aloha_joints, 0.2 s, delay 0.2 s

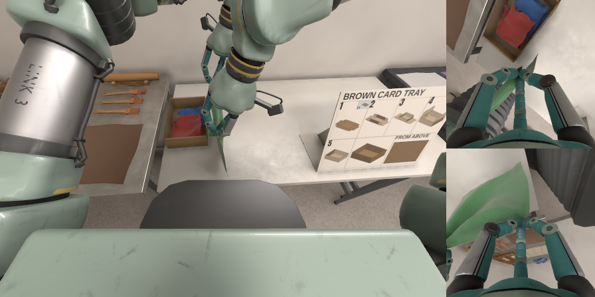R joints 129 22 -106 124 139 -64 -24, 339 11 1065, -2 30 -95, -67 71 23, 1, tips 0 -7 147, 6 7 147, -8 6 147. L joints 115 -2 -109 61 -112 126 -6, 546 26 1066, -2 30 -95, 95 -29 -11, 4, tips 0 5 147, 10 -8 147, -9 -7 148. Torso joints 330. Base. Head 0 57. Camera 96 -2 1351, 54 0 -84, 0 -100 0
[2.004, -0.029, -1.906, 1.069, -1.955, 2.203, -0.100, 0.03, 0.000, 0.005, 0.147, 0.010, -0.008, 0.147, -0.009, -0.007, 0.148, 2.248, 0.382, -1.857, 2.156, 2.421, -1.110, -0.416, 0.01, 0.000, -0.007, 0.147, 0.006, 0.007, 0.147, -0.008, 0.006, 0.147, 0.330, 0.000, 0.000, 0.000, -0.002, 0.994]

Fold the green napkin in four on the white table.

[1.939, -0.029, -1.860, 1.068, -1.960, 2.128, -0.036, 0.03, 0.000, -0.010, 0.139, -0.007, 0.004, 0.136, 0.009, 0.006, 0.135, 2.227, 0.370, -1.912, 2.178, 2.351, -1.105, -0.380, 0.03, 0.000, 0.008, 0.138, -0.010, -0.005, 0.135, 0.009, -0.006, 0.135, 0.330, 0.000, 0.000, 0.000, -0.002, 0.994]
